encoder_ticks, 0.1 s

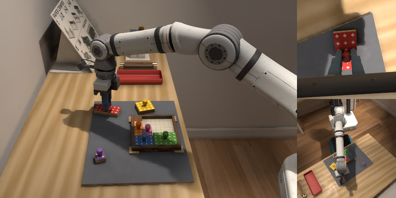R joints 12 60 49 0 71 -15, 771 -152 42, 0 0 -100, 5 -100 0, 16. Torso joints 430. Camera 428 635 639, 20 -81 -55, -96 -26 4
2186,2727,2608,2048,2858,1881,16,430

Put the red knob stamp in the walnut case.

2186,2719,2610,2048,2864,1917,0,430
